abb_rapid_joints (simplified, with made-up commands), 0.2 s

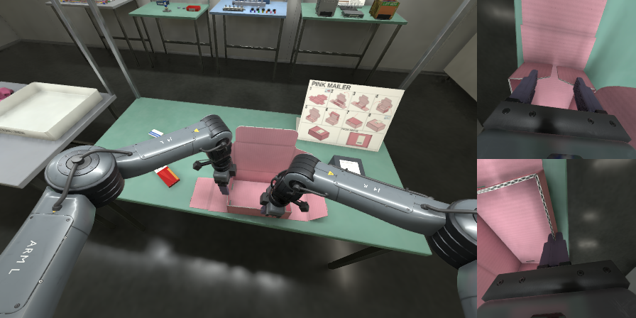R joints 89 24 -103 91 -64 2 66, 508 -52 69, 3 22 -98, -100 -2 -3, 2. L joints 91 16 -104 65 -74 11 50, 591 105 89, -1 -10 -100, 100 -1 -1, 69. Torso joints 390. Base. Head 8 52. Camera 235 10 717, 61 8 -79, 14 -99 0
T_ROB_R: MoveAbsJ [88.6,23.7,-103.5,90.6,-63.8,2.0,65.6], v10, fine, tool0;
T_ROB_R: g_MoveTo 2.3;
T_ROB_L: MoveAbsJ [91.0,16.0,-104.4,65.3,-73.5,10.6,50.0], v10, fine, tool0;
T_ROB_L: g_MoveTo 69.2;
Set_torso [390.5];
Set_base [0.0,0.0,0.0];
Set_head [7.9,52.0];

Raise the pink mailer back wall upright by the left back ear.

T_ROB_R: MoveAbsJ [88.8,23.9,-103.2,91.4,-64.5,1.3,67.7], v20, fine, tool0;
T_ROB_R: g_MoveTo 0.9;
T_ROB_L: MoveAbsJ [92.1,14.4,-107.7,63.9,-72.9,14.1,50.4], v80, fine, tool0;
T_ROB_L: g_MoveTo 69.6;
Set_torso [381.6];
Set_base [0.2,0.1,0.0];
